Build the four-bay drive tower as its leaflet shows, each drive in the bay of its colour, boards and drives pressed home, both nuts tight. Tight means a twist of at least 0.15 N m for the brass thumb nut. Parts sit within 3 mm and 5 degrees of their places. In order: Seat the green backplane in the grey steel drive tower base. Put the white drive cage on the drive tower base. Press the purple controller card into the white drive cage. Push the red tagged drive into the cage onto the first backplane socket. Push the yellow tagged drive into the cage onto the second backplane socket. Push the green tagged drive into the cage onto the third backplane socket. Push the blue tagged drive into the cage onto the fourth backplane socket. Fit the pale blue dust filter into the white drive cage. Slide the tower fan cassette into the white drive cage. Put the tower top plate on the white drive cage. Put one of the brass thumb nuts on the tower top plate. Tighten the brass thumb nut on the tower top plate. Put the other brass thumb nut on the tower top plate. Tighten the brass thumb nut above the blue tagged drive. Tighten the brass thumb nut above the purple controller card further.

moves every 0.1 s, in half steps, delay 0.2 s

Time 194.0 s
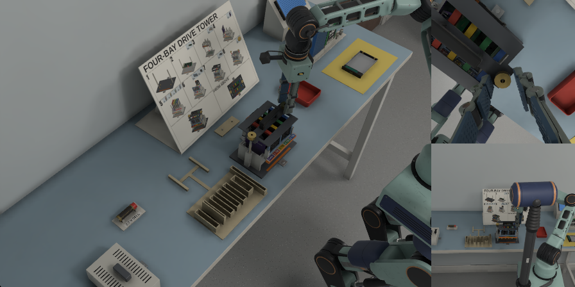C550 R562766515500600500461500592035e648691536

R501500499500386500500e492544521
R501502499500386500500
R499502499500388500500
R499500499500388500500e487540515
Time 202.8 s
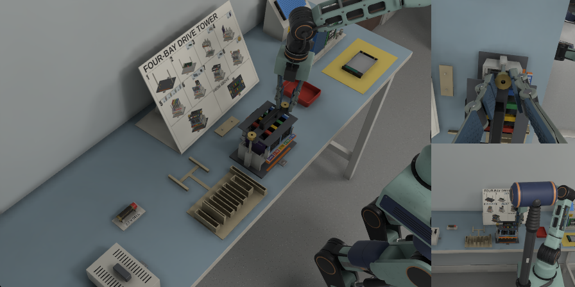C550 R562767515499600500594500467023e645667512

hold
hold
R500494500
hold
hold
R500498500
R500502500500502500512
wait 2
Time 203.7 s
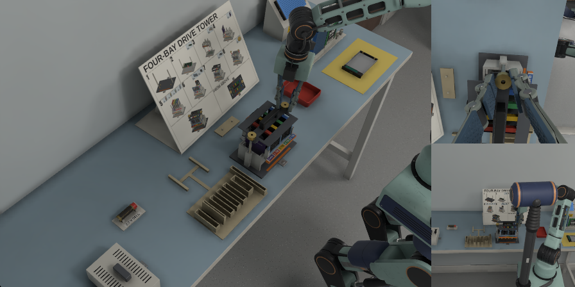C550 R562767515500600500594500465023e645667511

hold
hold
hold
R501480499
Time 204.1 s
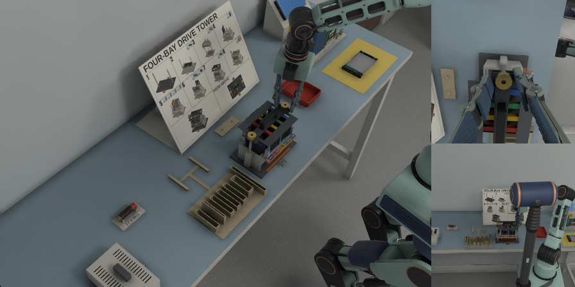C550 R562767515499600500593500464035e645667511

R500458497500496500503
R495456494500484500500
R488472487500466500500
R478488476501440499500
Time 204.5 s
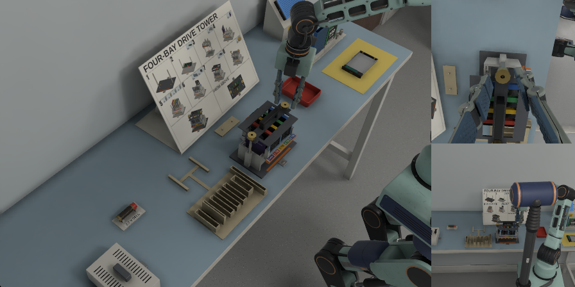C550 R562761515499600500594501467038e646666510

R473496468501418499500
R468500462500404500500e474534537
R466500460500400500500e470538538
R466500460500400500500e465538532
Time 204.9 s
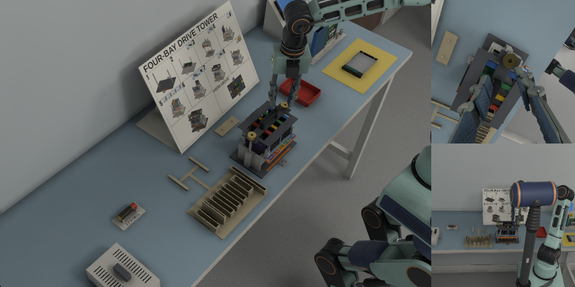C550 R557759509500600500599500516038e644668512

R466500460500400500500
R466500460500400500500
R466500460499400501500
R465502459499398501500
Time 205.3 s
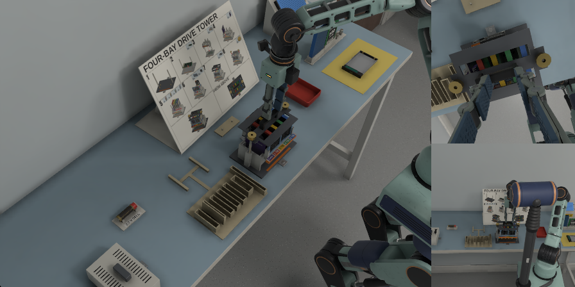C550 R550759500500600500561500579038e636677519

R466502460500398500500
R468500462500404500500e454540506
R469500463499408501500e456540505
R473500470499422501500e465532500
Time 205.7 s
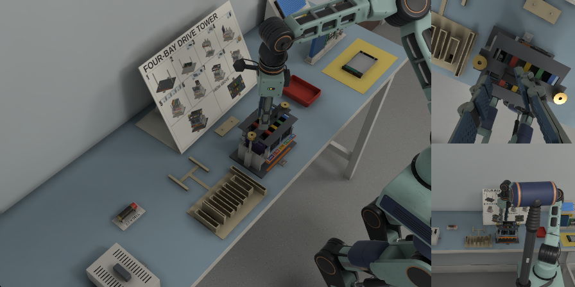C550 R542759491500600500489500599038e626685522

R479502474501436501500e470524497
R488518484501458501500
R493534493500478500500
R496536498
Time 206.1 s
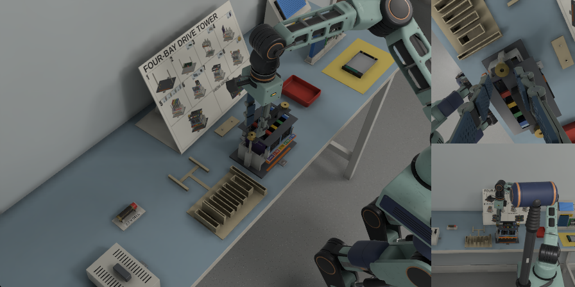C550 R537759485500600500439500579038e618692522

R499530499
R501516499
R501504501500500500476
hold
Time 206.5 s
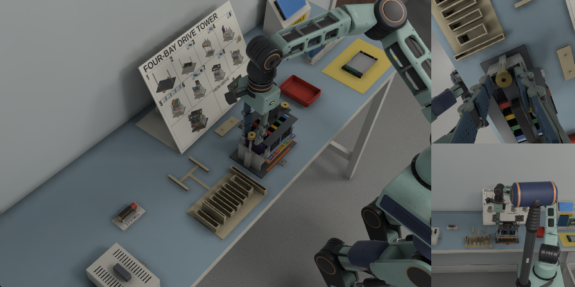C550 R537766484500600500434500575038e615696523

R500500500
hold
hold
hold
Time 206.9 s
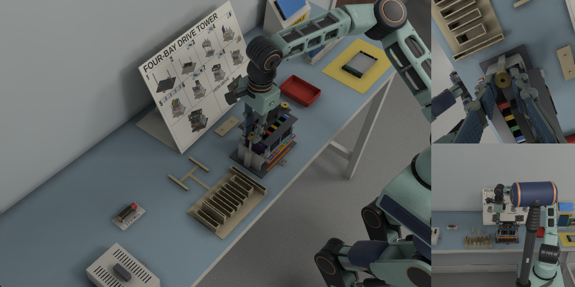C550 R536767485500600500434500575024e616696523

hold
hold
R501500499500532500500
R501500499500564500500
R501500499500578500500
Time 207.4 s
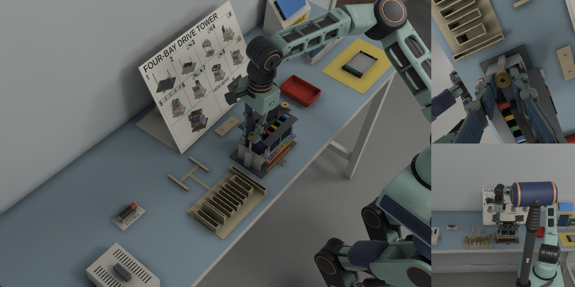C550 R536767485500600500436500577024e616696523

R501500499500580500500
R500500500500580500500e505482487
R499500499500574500500
R500500500500544500500
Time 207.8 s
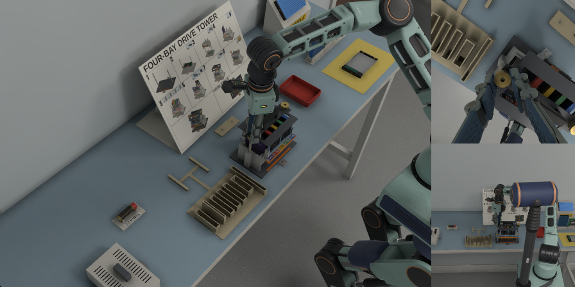C550 R537767484500600500488500599024e617691520

R500500500500516500500
hold
hold
hold
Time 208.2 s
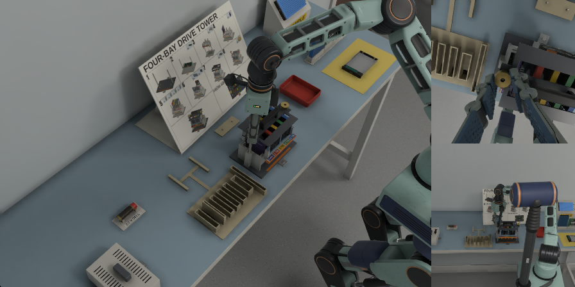C550 R537767484500600500514500599023e617689519

hold
R499504501
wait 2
R499504501500540500500
R499504501500576500500
R500504503500590500500
R500504503500588500500
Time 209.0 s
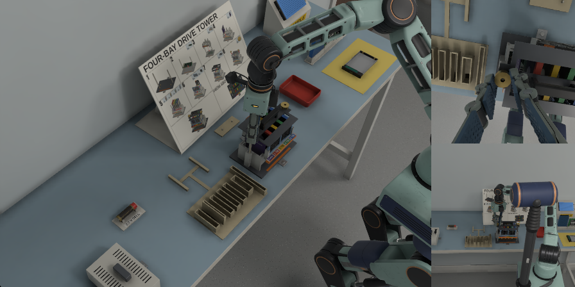C550 R537767484500600500533500594023e617688518

R500504503500558500500
hold
R500502503501506499500
hold
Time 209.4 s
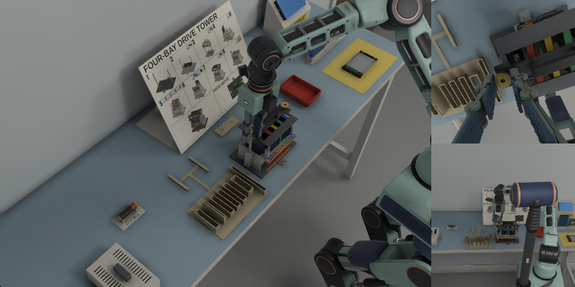C550 R536767484500600499573501568024e619683514

hold
R501502504500522500500
R501502504500544500500e503492494
R500502503500552500500
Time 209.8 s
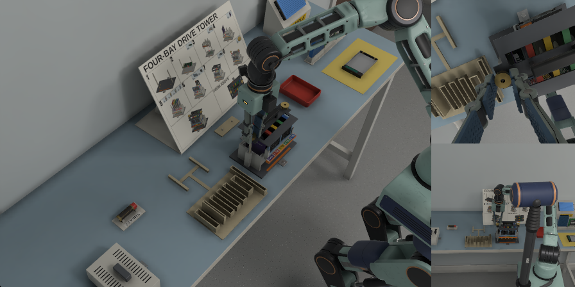C550 R536767484500600500575500566023e618682513

R501502501500548500500
R501500501500532500500
hold
hold
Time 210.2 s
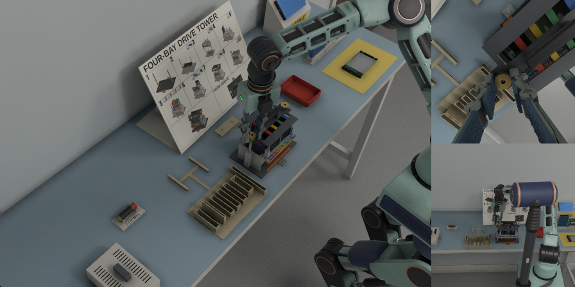C550 R536767484499600499593501538023e619680512

R501504501
R501506501501502499512
hold
hold
R501506501
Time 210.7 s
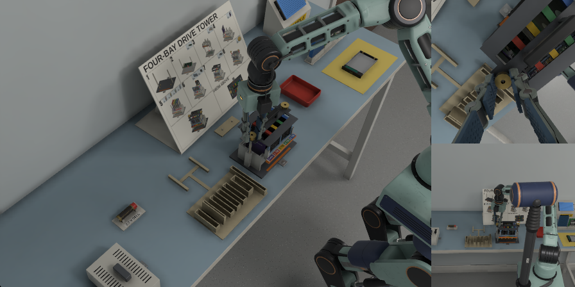C550 R536767484500600500594501535023e619680511

hold
hold
R500484500
R500460500
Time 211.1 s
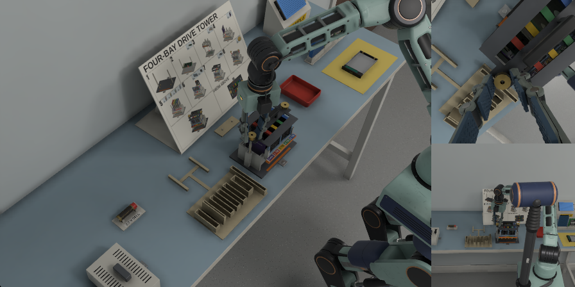C550 R536767484500600500594500535034e619680511

R501432499
R506416497500500503540
R520414492504500510540
R536420486506500519540e580442478
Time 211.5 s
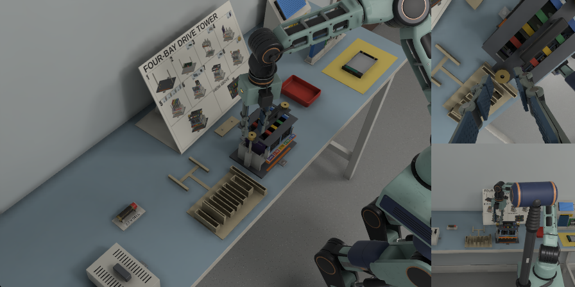C550 R537759485500600500594500535035e621677509

R548432481509500524535e603436471
R552448483509500524500
R543464485508500520500
R529476490505500514500e560478483
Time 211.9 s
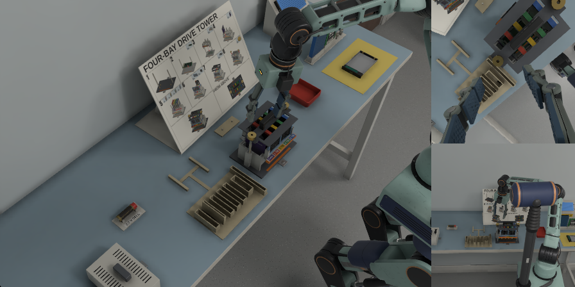C550 R543742482487599504593511535072e637665504

R513488496
hold
R499500499
hold
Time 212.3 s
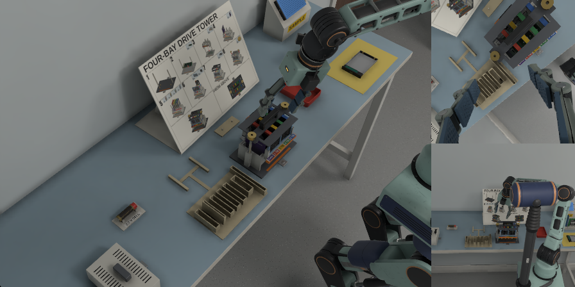C550 R550736480475596508591521535080e652659499

hold
hold
hold
hold
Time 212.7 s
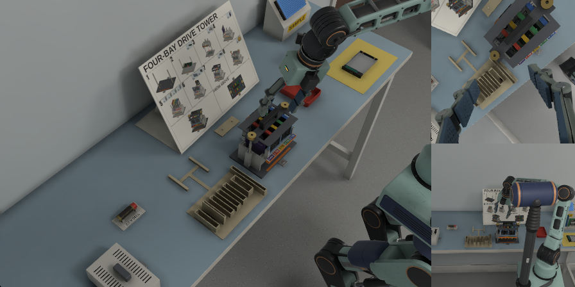C550 R550736480476597508591520535080e651659499

hold
hold
hold
hold
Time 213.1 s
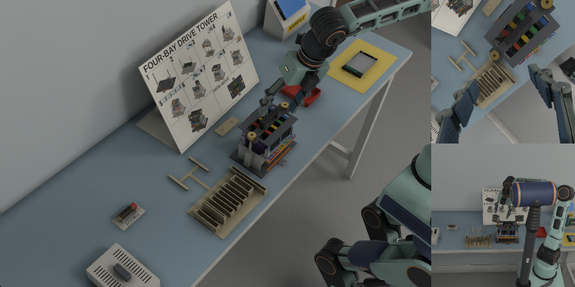C550 R550736480476597508591520535080e651659499

hold
hold
hold
hold
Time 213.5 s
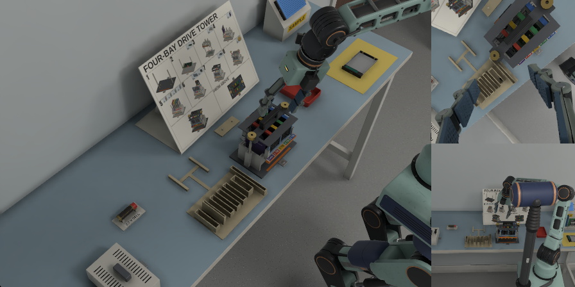C550 R550736480476597508591520535080e651659499

done
